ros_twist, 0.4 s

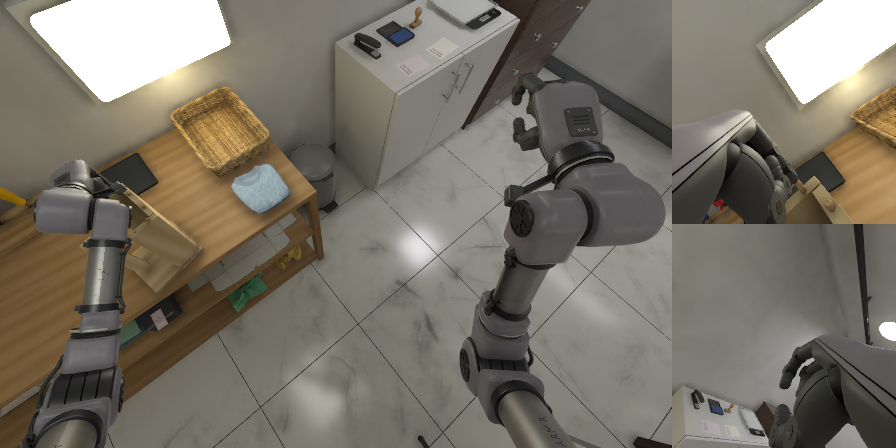R 582 -293 1318, 74 -4 -68, 68 9 73, 8, tips 15 30 108, 22 62 110, 5 43 74, -11 40 66, -27 38 59. L 597 560 1069, 32 17 -93, -73 -59 -35, 0, tips 21 -44 80, 20 -45 124, 5 -43 75, -11 -40 66, -27 -38 60. Base. Head 0 66. Camera 220 0 1676, 41 0 -91, 0 -100 0

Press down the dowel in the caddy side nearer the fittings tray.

right_twist: {linear: {x: 0.000, y: 0.000, z: 0.000}, angular: {x: 0.00, y: 0.00, z: 0.00}}
right_gripper: {position: 0.008}
right_thumb: {thumb_x: 0.000, thumb_y: 0.000, thumb_z: 0.000}
right_index: {index_x: 0.000, index_y: 0.000, index_z: 0.000}
right_middle: {middle_x: 0.000, middle_y: 0.000, middle_z: 0.000}
right_ring: {ring_x: 0.000, ring_y: 0.000, ring_z: 0.000}
right_little: {little_x: 0.000, little_y: 0.000, little_z: 0.000}
left_twist: {linear: {x: -0.007, y: -0.002, z: -0.028}, angular: {x: 0.00, y: 0.00, z: 0.00}}
left_gripper: {position: 0.000}
left_thumb: {thumb_x: 0.000, thumb_y: 0.000, thumb_z: 0.000}
left_index: {index_x: 0.000, index_y: -0.004, index_z: 0.001}
left_middle: {middle_x: 0.000, middle_y: 0.000, middle_z: 0.000}
left_ring: {ring_x: 0.000, ring_y: 0.000, ring_z: 0.000}
left_little: {little_x: 0.000, little_y: 0.000, little_z: 0.000}
cmd_vel: {linear: {x: 0.000, y: 0.000}, angular: {z: 0.000}}
head: {pan: 0.00, tilt: 0.00}
